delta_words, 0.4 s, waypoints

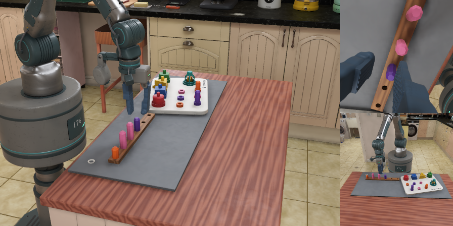R -122 555 1160, 1 100 1, -97 0 25, 32. Base. Camera 669, 0 44 90, 100 0 0

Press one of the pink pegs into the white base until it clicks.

R left 19 down 13 near 20 tipaway 0 B500500500
